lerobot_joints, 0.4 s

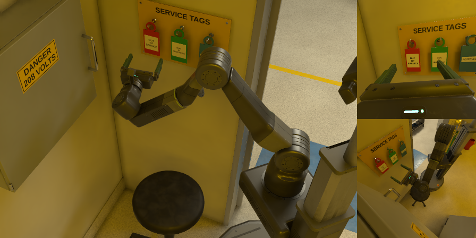R joints -57 50 77 -95 99 -54, 555 367 1190, 79 -60 15, -61 -79 2, 110. Torso joints 467. Camera -685 728 2167, 65 -26 -71, -37 -93 1
{"j1.pos": -56.9, "j2.pos": 49.7, "j3.pos": 77.5, "j4.pos": -94.6, "j5.pos": 98.6, "j6.pos": -54.5, "grip.pos": 100, "t1.pos": 466.9}

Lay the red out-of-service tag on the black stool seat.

{"j1.pos": -52.2, "j2.pos": 58.0, "j3.pos": 68.0, "j4.pos": -97.1, "j5.pos": 103.4, "j6.pos": -55.8, "grip.pos": 100, "t1.pos": 467.0}
